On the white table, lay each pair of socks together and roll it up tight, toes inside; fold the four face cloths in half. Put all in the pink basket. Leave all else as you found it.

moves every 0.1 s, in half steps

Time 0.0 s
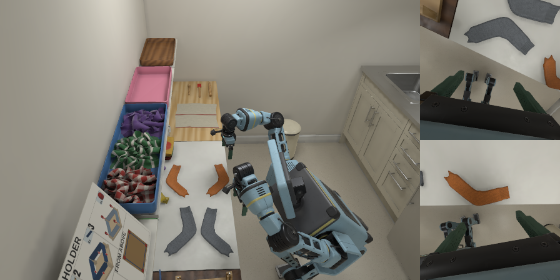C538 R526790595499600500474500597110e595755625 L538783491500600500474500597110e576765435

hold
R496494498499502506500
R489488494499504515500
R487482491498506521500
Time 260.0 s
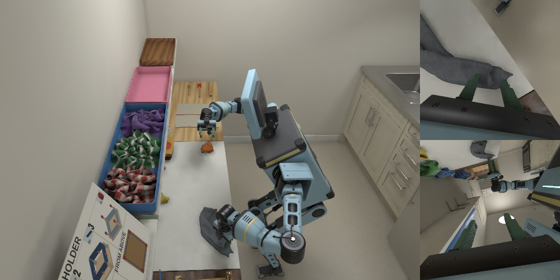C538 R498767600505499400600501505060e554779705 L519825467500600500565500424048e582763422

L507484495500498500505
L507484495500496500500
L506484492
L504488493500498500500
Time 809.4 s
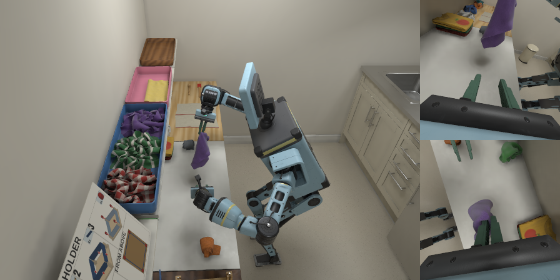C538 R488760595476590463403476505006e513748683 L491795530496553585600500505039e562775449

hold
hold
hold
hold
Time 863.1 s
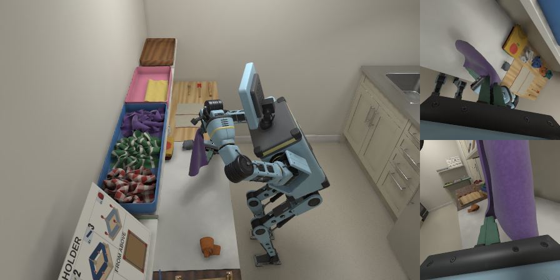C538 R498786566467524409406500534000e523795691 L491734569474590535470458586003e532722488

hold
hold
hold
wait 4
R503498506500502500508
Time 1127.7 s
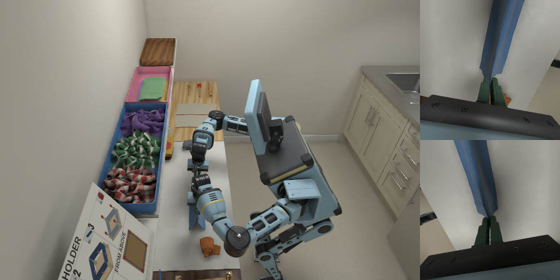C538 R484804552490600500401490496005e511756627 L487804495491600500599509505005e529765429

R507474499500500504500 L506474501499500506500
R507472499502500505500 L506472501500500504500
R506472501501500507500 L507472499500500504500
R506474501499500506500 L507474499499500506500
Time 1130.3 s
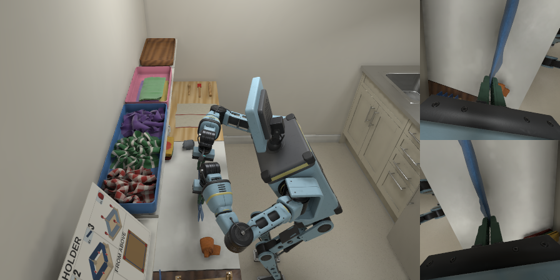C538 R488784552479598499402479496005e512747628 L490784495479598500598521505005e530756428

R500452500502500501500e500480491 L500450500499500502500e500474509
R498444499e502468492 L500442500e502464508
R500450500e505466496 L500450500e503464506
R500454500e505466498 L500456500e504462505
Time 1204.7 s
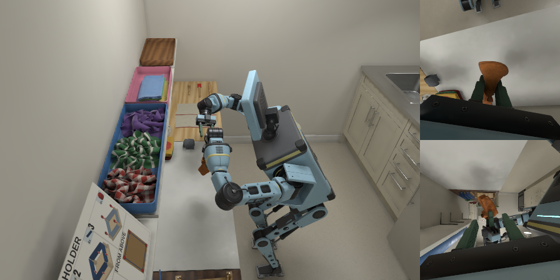C538 R497766597507541409595525519054e546768699 L500771547487598512466507406021e522745469

R494508524509492516503 L500504491504466497500
R494508524509492516500 L500504491502468496500
R494508524509492516500 L498504490501468498500
R494508524509492516500 L498502490501466498500
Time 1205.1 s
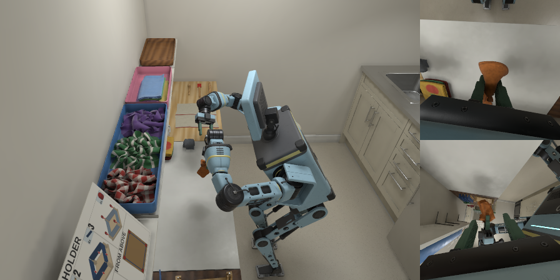C538 R496768603507548413590535526057e546767700 L500772545486598511490509401021e522744468

R494508524509492516503 L500502491504466497500
R494508524509494516500 L498502492504468497500
R493508526509492516500 L498502490504468497500
R494510524509492516500 L498502490504466497500e507490490
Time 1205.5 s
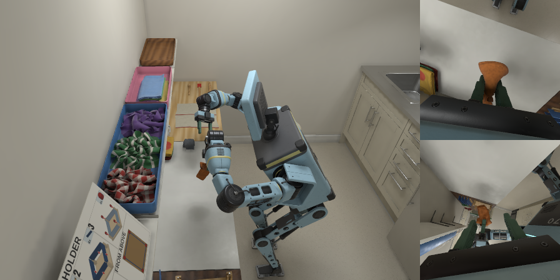C538 R494769608505555417583544534060e547767701 L499772543485598510515512402021e523744466

R492512523510490515500 L498502490503466499500
R492514523511488513500 L497502489504468500500
R492514523510488512503 L497504489505468498500
R492516523511488513500 L498504487504466497500
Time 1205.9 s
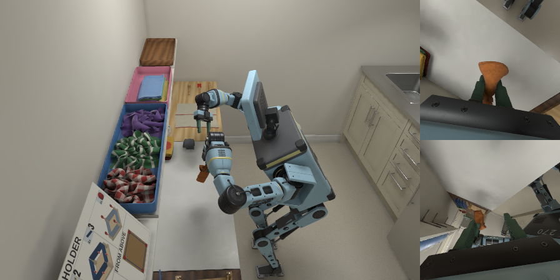C538 R493772613506561421575549544063e547767700 L499773540484598509540515409021e525743464

R490518522511488513500 L498502490504466497500
R491516520510488510500 L498502490504468500500
R492516523512488511500 L497504489504468500500
R492516523512488511500 L498504487505466498500
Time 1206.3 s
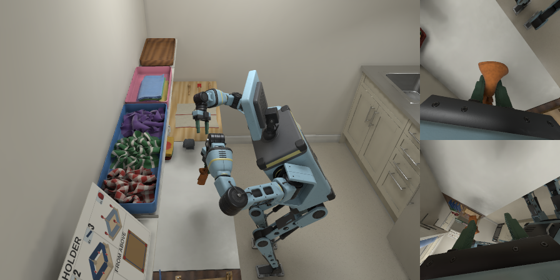C538 R491776618507568427566552555063e546767700 L498774538482598508561518423021e526743462

R492518523511488513503 L498502487504468497500
R489518524511488513500 L498502487504468497500e506494492
R491516525512488511500 L498502490504466500500e507494490
R492516523510488510500 L498502490504466500500e506494492
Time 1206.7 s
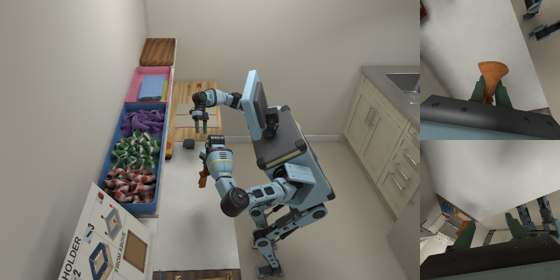C538 R489779623507575434555552565066e546767699 L498774535481598507579519441021e527743460

R490516522511488513500 L498502487504468497500
R489518524511488513500 L497502489504468497500
R491516520510488510503 L498504490504468500500
R495510513 L498502495502480501500
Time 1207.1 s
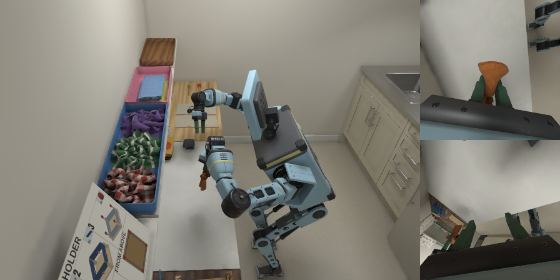C538 R486783628506580441544551574068e545767699 L497775533481598506591520463021e528742458

R500502504504498502500
hold
hold
hold
hold
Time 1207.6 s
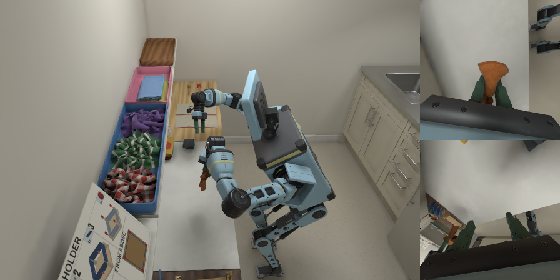C538 R486783629506581442543550575069e545766699 L497775533480598505592520465021e528742458

R495508509504494505500 L500500496504486500500
R491514520508490511500 L498502492507472499500
R489516524511488513500 L498504492507468499500
R491518525512488511503 L498504492506468501500
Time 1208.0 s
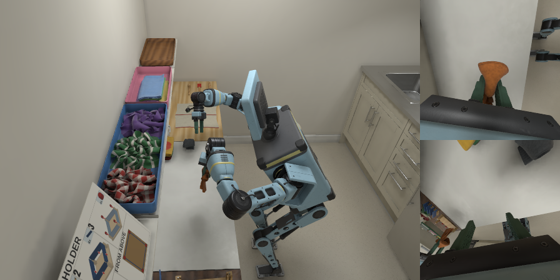C538 R485786633504585448534548581069e545767699 L497775531479598506596522484021e529743457

R491518520512490511500 L498502492506466501500e507492495
R491518520514492512500e504496502 L498502492506466501500
R493518521516492513500e504494502 L498502492506468501500
R493518521517492511500e504496502 L498502492506468501500
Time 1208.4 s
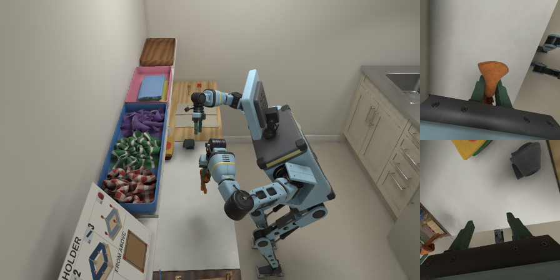C538 R483790638499590457524542587072e546766700 L496776529477597505597523510021e531741455

R493522521515492510500e504500502 L498506490505466498500
R491518520515494510503e504500502 L498502492507468499500
R493520521517494511500e508498506 L498502492506468501500
R493518521516492513500 L498504492506468501500
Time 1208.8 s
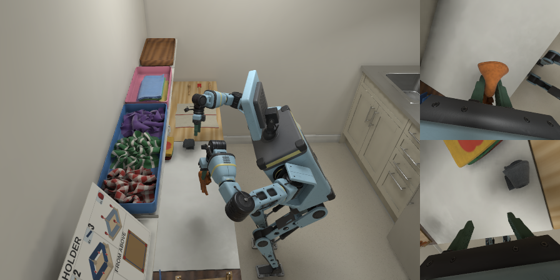C538 R481795642493594468516533593075e547766700 L496777528476597504591522535021e532742454

R491516520514492512500 L498502492506466501500
R492516519514494512500 L498500492506466501500
R491520520517494511500 L498504490505468498500
R491518520517494511503 L498504492507468499500
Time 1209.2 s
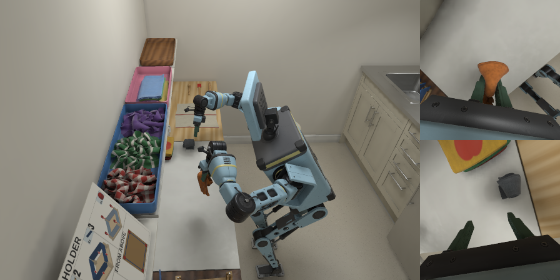C538 R479798646486597478508523597075e548766701 L496777526475597503580519557021e532742453

R491518520515494510500 L498504492506468501500e506494494
R493518521515492510500 L498504492508468502500
R492518519516492513500 L497502494508468502500
R492518519516494513500 L497504494509468500500
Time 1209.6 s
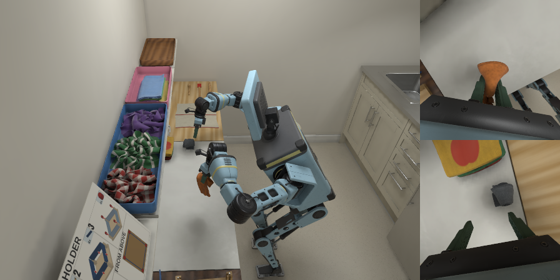C538 R477802651478597488501513599078e550766702 L495778524473596502563516576021e533742451

R491518520515494510500 L497502494509468500500
R491518520515492510503 L498502495508468502500
R492518519515494510500 L498504495506468501500
R493520517513494509500 L497504494508466502500
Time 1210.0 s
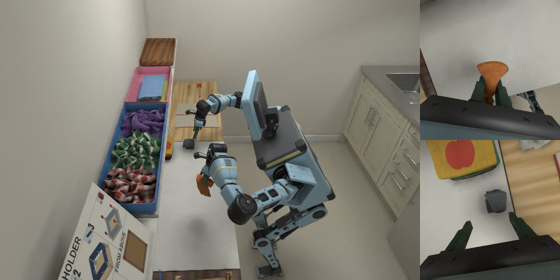C538 R475806655471596497496502600081e552767703 L494779523471596501542512590021e534742451

R491524513 L497502494508466502500
R491528513 L497502494508468502500e505496496
R492530511 L497502494509470500500
R492532511 L497502494509468500500
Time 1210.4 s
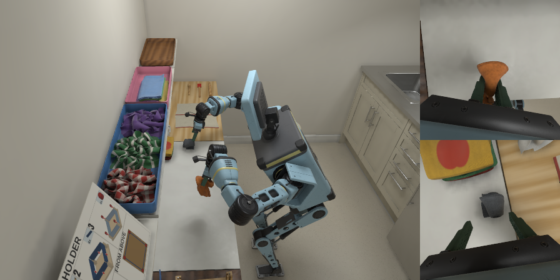C538 R473812657470595499495500600081e553768703 L494779521470595500519506598021e535742450

R491532509 L497504494508468502500
R491530509 L498504495506468501500
R494524508 L498502495506474501500
R494514506 L497502496504484500500
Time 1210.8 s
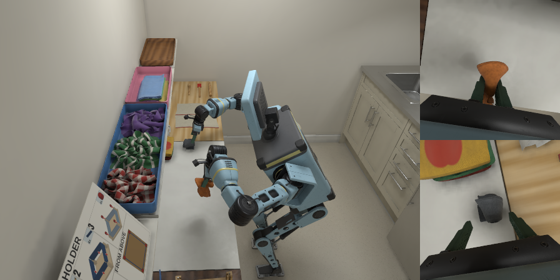C538 R472818659470595498495500600081e553770703 L493780520469595499498501600021e535742449

R497508501 L499502497502492501500
R500504500 L500500500
hold
hold
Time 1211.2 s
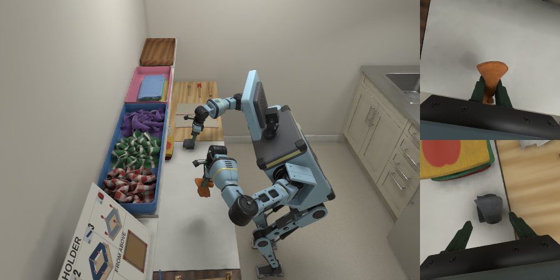C538 R472819659470595498495500600081e553771703 L493780520469595498495500600021e535742449

L500500500500500500497
L500500500500500500496
hold
hold
L500500500500500500497
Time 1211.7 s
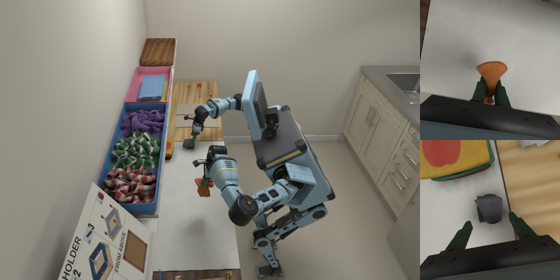C538 R472819659470595498495500600081e553771703 L493780520469595498495500600018e535742449

L500500500500500500508
L500500500500500500508
L500500500500500500508
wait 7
R503486495501500503497 L501498503503496499500
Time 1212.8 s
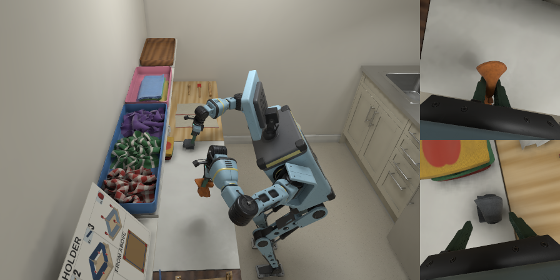C538 R472818659470595498495500600080e553771703 L493780520469595498495500600016e535742449

R506470489 L502498505504492497500
R510456485500500500497 L501496507505486498500
R512448482 L500496509507484499500e499490506
R515448476497500501497 L501496512507482499500
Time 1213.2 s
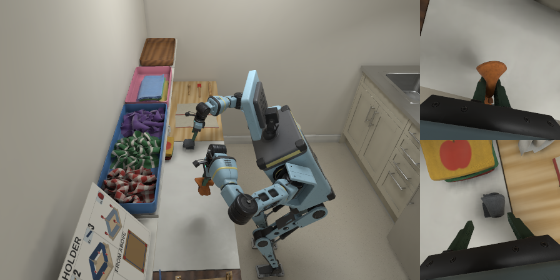C538 R474808656469595498495500600072e553769703 L493779522470595500485496599016e535741450

R517452473494502499500 L502496513508482498500
R516458466485502494497 L501494512508482498500
R515462458475500491500 L501494512508482498500
R517468455471502491500 L501496512507482499500
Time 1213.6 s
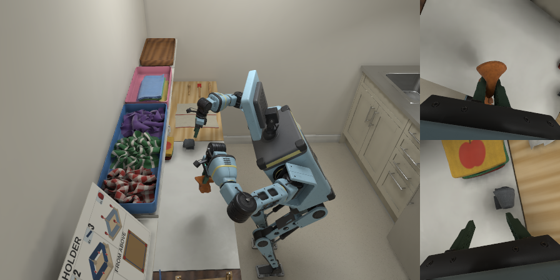C538 R478800648473595486496514599069e552767703 L493778525472596501472490595016e533741452

R518470453471502491497 L501496512505484498500
R518470450471500491500 L501494512506482497500
R518470450469500490500 L502494513508482498500
R518470450469502490500 L502494513507482499500
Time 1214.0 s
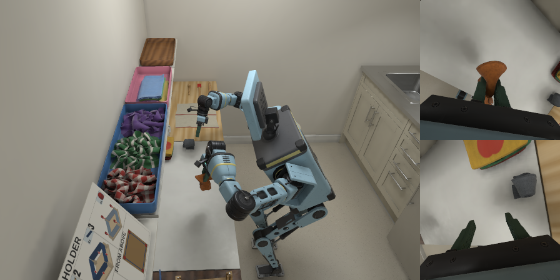C538 R482793637480592465499535594066e551767703 L494777527473596503459486590016e532740454

R517468452471502491497e500494500 L501494514505482498500
R517468452471502491496 L500492516505482498500
R518468453469502490500 L500494516506482497500
R518470453470502488500 L501494514506482497500
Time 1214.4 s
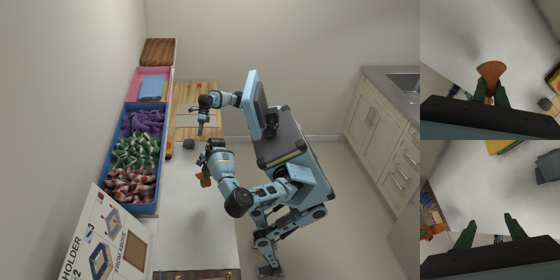C538 R486786627485583446504555583062e551766703 L494776531474597503447483583016e531739456

R517468452471500491500 L501494514505482498500
R518470450471500491500 L501494514505482498500
R518472449470502493497 L501494514505482498500
R518476446470506497500 L500492513505482498500
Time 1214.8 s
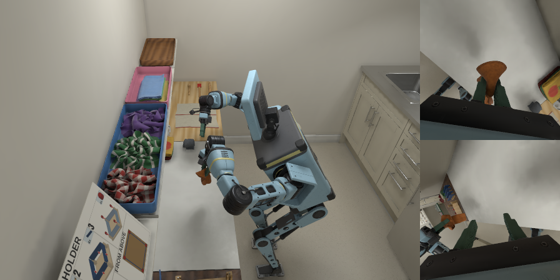C538 R490780616489570429509571569059e551768703 L494774534475597504436480574016e529738459

R519480444472508505500 L500492513506482497500
R519482440473508508500 L501494514506482497500
R519484440471508507500 L502494513504482497500e498486512
R519484440472508505500 L501494512504482497500
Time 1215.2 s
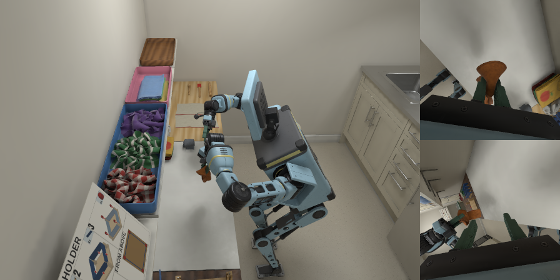C538 R494776603482553417509585552059e554770704 L494773537477597504426479564016e529736461

R519484440472508505497e505504503 L500494513504480497500
R519486440473508508497 L500494513505480498500
R519484440473508508500 L501494512505482498500
R519484440473508508500 L501494512504482497500
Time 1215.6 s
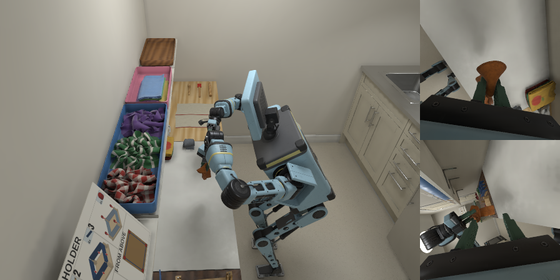C538 R498773591475537410508593536056e554771704 L494772539477597505418478554016e528734464

R518486441471508507500 L501494512504482497500
R518488446474508506500 L501494512504484497500
R518486450477508506500 L501494512504484497500
R516488457481506506500 L500496509503486499500
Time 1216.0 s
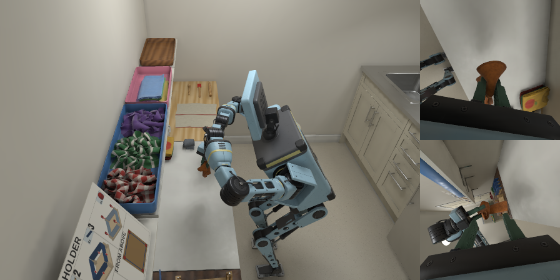C538 R503770578468516406504599515056e550775701 L494770542479598504411479541016e527733467

R511492467485504503500e479542480 L501498507503490499500
R506492480490504502500 L500498504503494499500
R502496492495502502500
L500498500500498500500
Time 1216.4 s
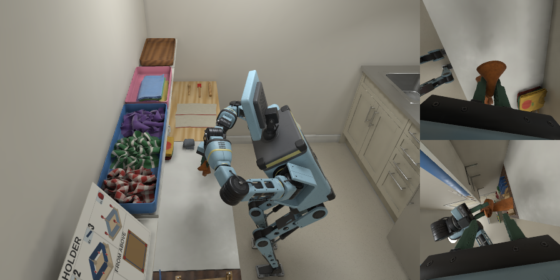C538 R504768574466509406503600508056e547781698 L494770543479598505410479537016e527733467

hold
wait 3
R500500500
hold
R500500500499500497500 L502500501500504500500
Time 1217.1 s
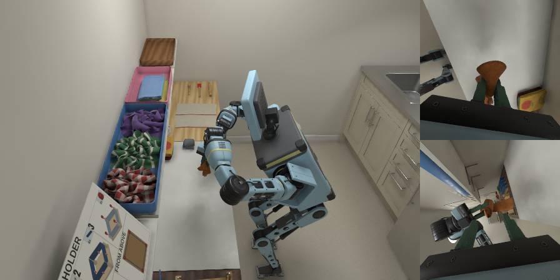C538 R504768574466509406503600508056e547781698 L494770543479598505409479537016e527733467

R499500502498498492500 L502498501500512500500
R495498504497498489500 L499494502499520502500
R494498506494498486500 L498492504497528501500
R496500507493496483500 L500492504497532501500e501498498
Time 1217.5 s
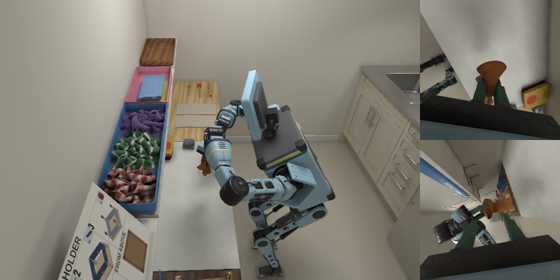C538 R503768575468509406511599506056e547780698 L494769543479598506416479550016e526733467

R494498506493496480500 L500492504497534501500
R494498506494496481500 L499490502498534504500
R497500505493496483500 L499492502498532504500
R494498506492496482500 L500492504497532501500
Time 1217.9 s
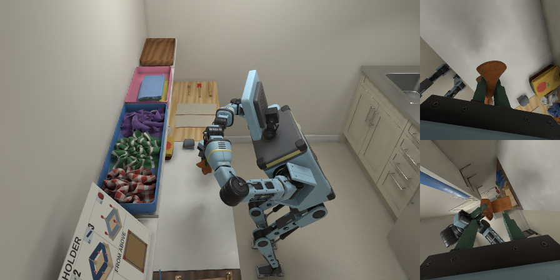C538 R502768576473509404525597502056e548778699 L494767544479597510431478569016e526734467

R494498506492496482500 L500492504497534501500
R494498506494496481500 L500492504497534501500
R494498506494496481500 L501492503497534501500
R496498507493494483500 L501492503497534501500
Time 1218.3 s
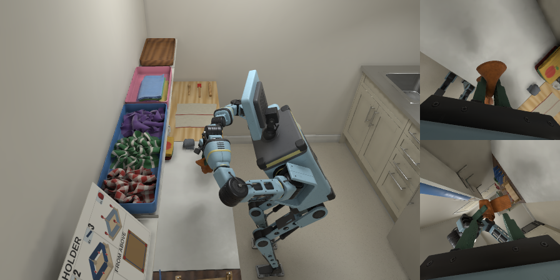C538 R501768578477507403538592498056e548780699 L494765545482598512451480585016e526735467

R496500507493496483500 L500490504498534504500
R494500506494496481500 L499490506498532504500e500496504
R494498506494496481500 L499492506498532504500
R494498506494496481500 L501492507498534504500
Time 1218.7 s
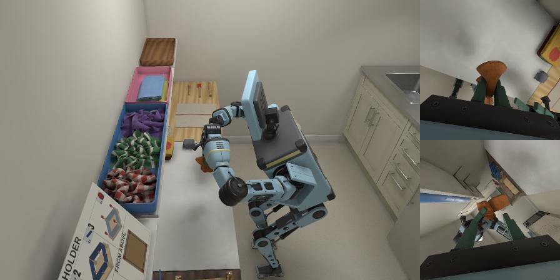C538 R500767579481506402551586495056e549783699 L494763546483597515474481595016e525735468

R495498504494496481500 L501490507500534504500
R494498503497496480500 L499490506500532504500
R494498503497496480500 L498490508499532506500
R494498503496496482500e497496501 L500490509499534506500
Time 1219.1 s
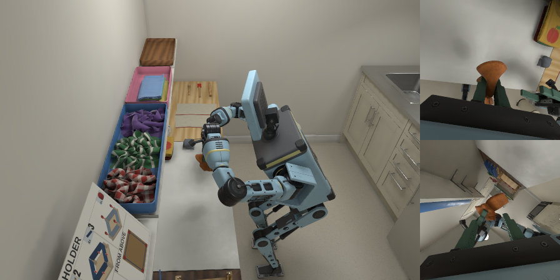C538 R499767580485506401563577495056e548784698 L494761547484597519500481598016e525736468

R494500506497498480500 L500490509499534506500
R494498506497498480500 L501492507499534506500
R495498504497496480500 L501492507500534504500
R494498503496496482500 L498490508500532504500
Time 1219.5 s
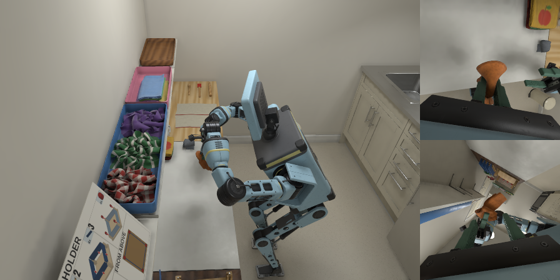C538 R498767581488506401574567495056e547783698 L494759549485596522526482595016e524738469

R493498505496496482500 L498490508497532505500e499496506
R494498506495496479500 L500490509497534505500
R495498504495496479500 L502490510499534506500
R495498502496496482500 L501492507500532504500
